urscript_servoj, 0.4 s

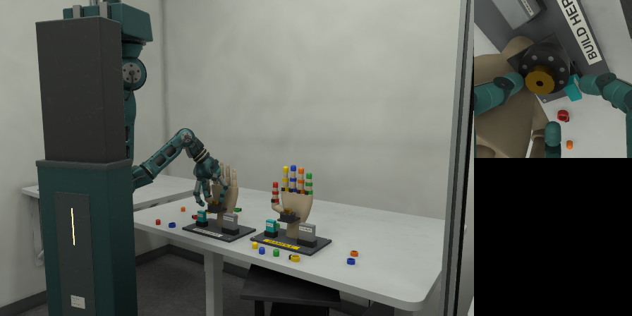R joints 37 -12 139 -18 -87 -139, 305 -180 122, 23 3 -97, -20 98 -2, 63, tips 0 -42 154, 33 19 152, -33 19 153. Torso joints 663. Base. Camera -947 -744 459, 93 34 -14, 34 -94 0
servoj([0.6371, -0.2061, 2.4216, -0.3143, -1.5239, -2.4195])
rq_move(147)
set_thumb([0.000, -0.042, 0.154])
set_index([0.033, 0.019, 0.152])
set_middle([-0.033, 0.019, 0.153])
set_torso([0.663])
set_base([0.000, 0.000, 0.0000])

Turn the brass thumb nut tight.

servoj([0.7387, -0.2841, 2.4852, -0.2494, -1.4847, -2.4942])
rq_move(151)
set_thumb([0.000, -0.039, 0.153])
set_base([0.000, 0.000, -0.0003])
